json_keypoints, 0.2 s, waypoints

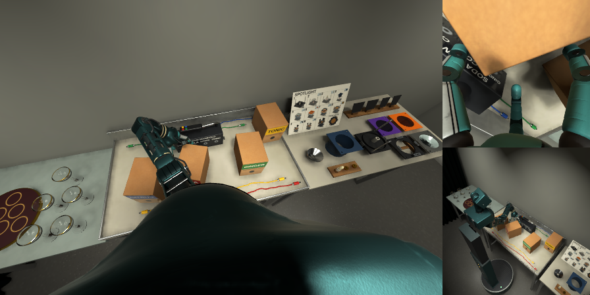R 546 136 997, -7 -8 -99, -31 95 -5, 115, tips 0 -85 152, 73 42 152, -24 14 152. Base. Camera 97 -14 1706, 50 -11 -86, -20 -98 0
{"arm": {"points": [554.6, 145.5, 1116.5, 567.0, 72.1, 1000.7, 525.4, 200.1, 993.5], "thumb": [0.0, -85.5, 151.9], "index": [72.9, 42.1, 152.4], "middle": [-23.8, 13.7, 152.5]}, "base": [0.0, 0.0, 0.000]}

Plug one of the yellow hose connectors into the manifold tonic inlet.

{"arm": {"points": [543.6, 141.8, 1116.4, 556.1, 68.3, 1000.6, 514.4, 196.3, 993.4], "thumb": [0.0, -85.6, 151.9], "index": [72.4, 42.1, 152.6], "middle": [-23.9, 13.8, 152.1]}, "base": [0.1, 0.0, 0.000]}
